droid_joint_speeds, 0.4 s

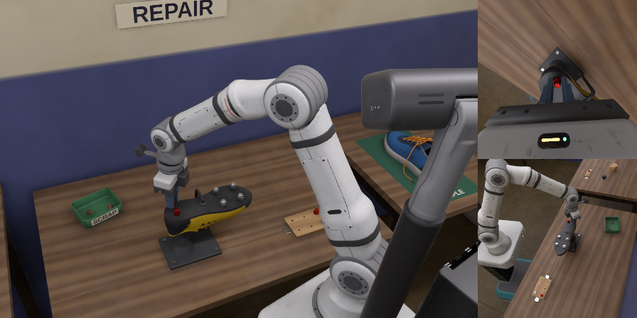R joints -24 26 105 0 49 167, 534 205 192, 1 0 -100, 60 -80 1, 15. Torso joints 497. Base. Camera -260 609 1057, 61 -48 -63, -58 -81 6

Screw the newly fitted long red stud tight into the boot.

[0.00, 0.00, 0.01, 0.00, -0.01, -0.11, 0.73, 0.000, 0.000, 0.000, 0.000]
